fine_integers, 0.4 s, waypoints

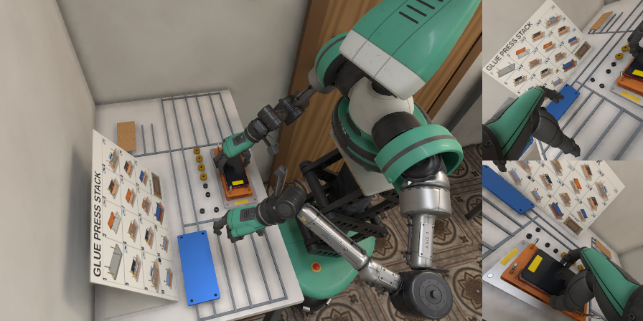R 447 -71 58, 1 -2 -100, 100 -1 1, 66, tips 15 7 124, 24 87 125, 6 88 125, -10 42 56, -22 41 51. L 496 191 119, -1 0 -100, -95 32 1, 96, tips 15 9 124, 24 -102 125, 7 -102 125, -10 -40 66, -21 -39 60. Base. Camera 647 577 948, -20 -59 -78, -97 25 6
44697,-7130,5773,22125,21977,-131,6553,1465,687,12410,2368,8729,12537,632,8751,12502,-1041,4244,5605,-2184,4149,5111,49582,19083,11925,18270,-25414,-49,9600,1527,895,12404,2416,-10205,12548,659,-10235,12547,-1019,-4010,6572,-2124,-3882,5981,0,0,0

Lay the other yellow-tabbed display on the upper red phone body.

44682,-7137,5766,22130,21982,-142,6988,1454,366,12406,2371,8989,12530,642,9006,12510,-1015,4235,5602,-2108,4052,5207,49621,19093,12016,18355,-25371,-44,9532,1539,904,12424,2401,-10123,12554,656,-10253,12546,-1026,-4000,6570,-2086,-3889,5987,-7,47,3
